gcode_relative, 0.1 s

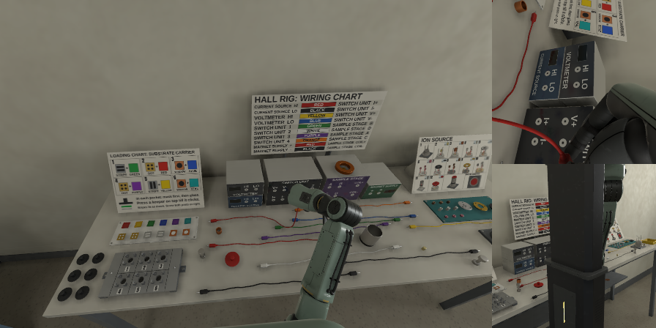R 294 572 186, 33 56 -76, -84 54 3, 0, tips 18 44 149, 22 70 151, 8 54 76, -13 51 68. Base. Head 86 42. Camera 36 83 841, 5 74 -67, 100 -7 0

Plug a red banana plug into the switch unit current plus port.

G91 G1 X-14.1 Y-2.0 Z-0.8 A0.0 B-0.4 C4.5 S0.0
